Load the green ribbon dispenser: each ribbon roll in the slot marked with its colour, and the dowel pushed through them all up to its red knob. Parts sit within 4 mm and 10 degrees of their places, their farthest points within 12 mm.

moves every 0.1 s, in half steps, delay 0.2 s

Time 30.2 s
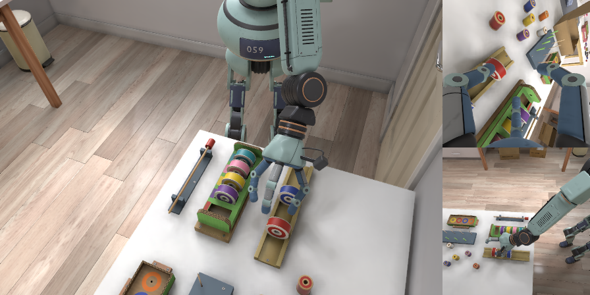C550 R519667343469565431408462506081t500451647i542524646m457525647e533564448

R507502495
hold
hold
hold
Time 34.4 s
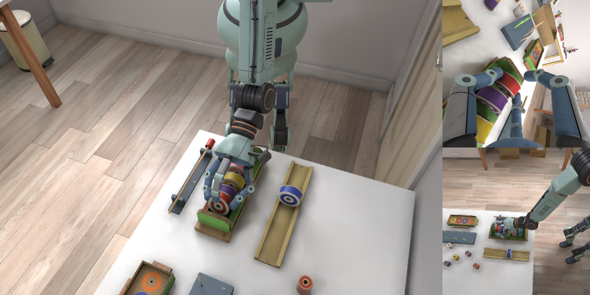C550 R490672351463550422411456514047t500465647i520512644m469518647e519567447

R494514489525500489500t500503499i501501500m503496499
R498510489519500490500t500499500i503502500m498500500
R499506494511500494500t500497500i505503501m496501500
Rt500495500i506503501m495501500
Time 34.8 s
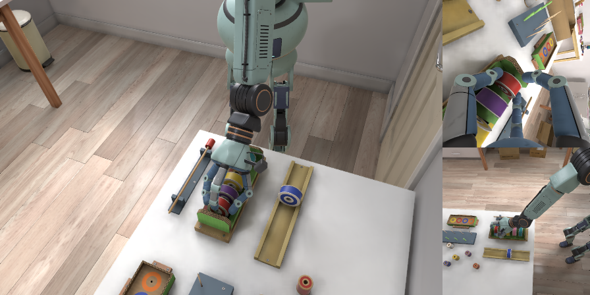C550 R488675349466564431408461508044t500465647i517510643m470519647e518567447

Rt500484500i519511503m486506500
Rt500483500i519511503
Rt500492500i516509502m494503500
R500500500t500501500
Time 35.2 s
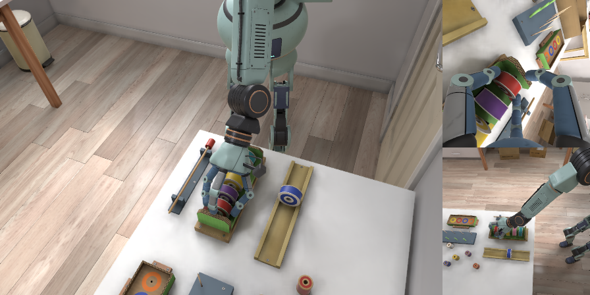C550 R488676349468568434407463506060t500458647i526515645m463522647e517568447

Ri504502500
Rt500502500m499499500
R500496500t500505500i497498500m504497500
R500484500t500505500
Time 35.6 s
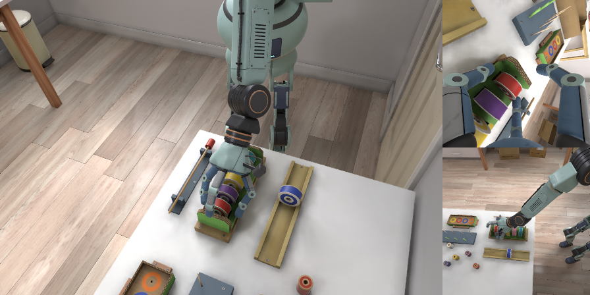C550 R488676349468568434408462506081t500451647i541524647m458525647e517568447

R500466500500496500500t500501500i499499500m501499500
R499444504504490501500t500505499i494497499m506497499
R495436513508482500500t500507500i494497500m506496500
R490452535515474499500t500512500i490494500m510494500
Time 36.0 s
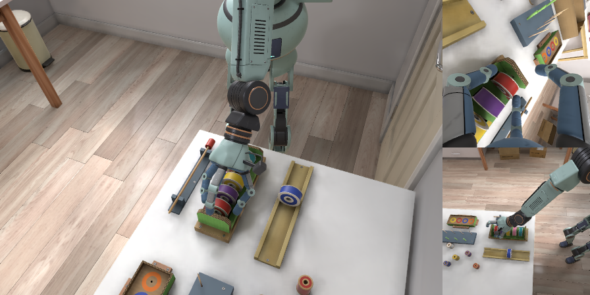C550 R488672348469568434407463505074t500455647i539522647m461523647e517565448

R486476554520470500500t500512500i490494500m510494500
R481494569525470499500t500512500i490494500m510494500
R479504579523468497500t500502500i498499500m502499500
R477506585522466495500t500505498i493496498m507496498
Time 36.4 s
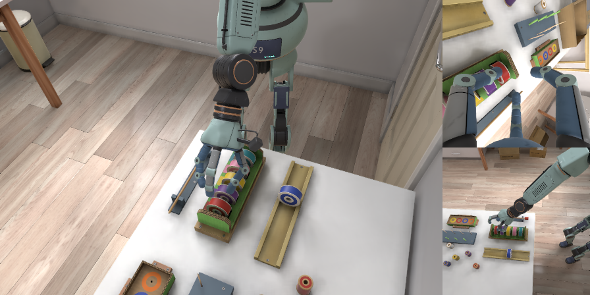C550 R487662355479575437408463486052t500466647i530517646m470517647e514554455

R477508587518466492500t500504500i496498500m504498500
R476508591517466489500t500505499i495497499m505497499
R476508593515464489500t500499501i501501501m499500501
R472510598511464486500t500501500i498499500m502499500
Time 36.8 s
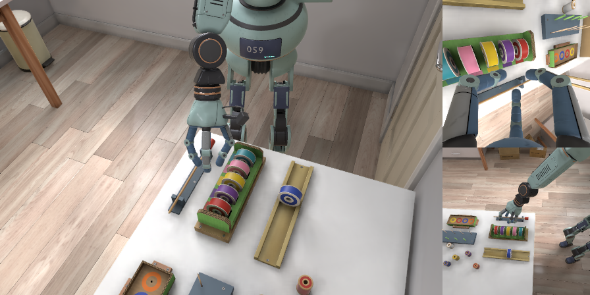C550 R483663373496584447414470459036t500474646i523513646m477513646e507547462

R472510600508466483500t500499501i501500501m500500501
R472512602504466480500t500502499i497498499m504498499
R475516597499466477500t500500501i500500501m500500501
R481528576495468476500m499501500
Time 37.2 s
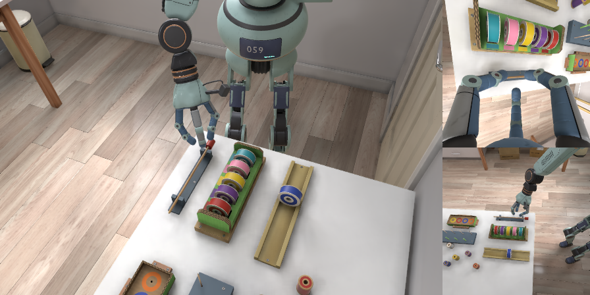C550 R478665394518588455425482436034t500475646i521512646m479512646e498543469

R491538551493470478500t500500501
R498548526490472479500
R504548509489476483500
R504538501490482490500
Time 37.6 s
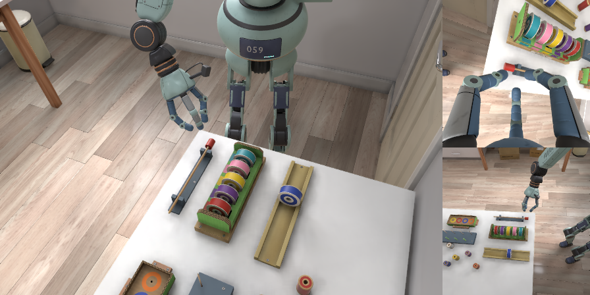C550 R476670411542581459440491420034t500475647i521512647m479512646e486548472

R504522499493490494500
R502510498497496497500
hold
hold
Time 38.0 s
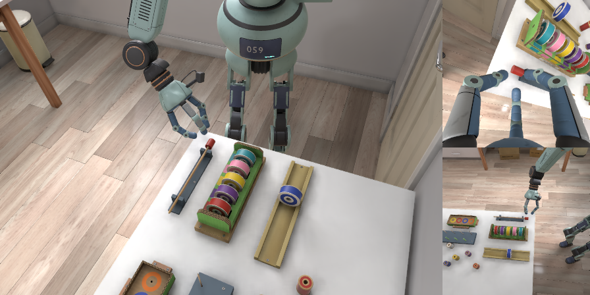C550 R477677412555574461451490413034t500475647i521512647m478513646e479558468

R505508497
R512516492
R521528488
R526534485500498500500t500507499i494497499m505497500
